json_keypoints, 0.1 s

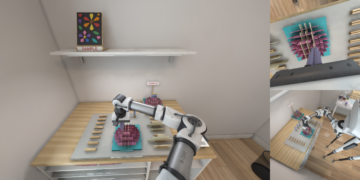R 681 68 123, 0 0 -100, 0 100 0, 0. Base. Camera 261 -3 654, 87 -3 -49, -4 -100 0
{"arm": {"points": [680.7, 68.5, 242.8, 680.5, 58.2, 122.8, 680.6, 78.5, 122.8]}, "base": [0.0, 0.0, 0.000]}

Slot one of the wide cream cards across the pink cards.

{"arm": {"points": [680.8, 68.4, 243.0, 680.6, 52.1, 123.0, 680.7, 84.5, 123.0]}, "base": [0.1, 0.1, 0.000]}
